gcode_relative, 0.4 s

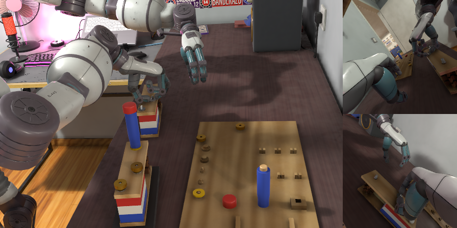R 585 89 86, 10 0 -100, 98 19 10, 4, tips 24 39 134, 27 72 136, 9 55 79. L 725 207 99, 8 -42 -90, -15 89 -43, 60, tips 21 -18 153, 30 -98 154, 6 -99 154. Base. Camera 666 -1069 634, -2 89 -46, 100 -2 -10

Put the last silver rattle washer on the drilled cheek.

T1 G91 G1 X0.0 Y0.0 Z0.0 A0.0 B0.0 C0.0 S6.5
T1 M100 (thumb) -0.1 -4.0 1.1
T1 M100 (index) -0.2 4.3 1.2
T2 G91 G1 X0.0 Y0.0 Z0.0 A0.0 B0.0 C0.0 S60.2
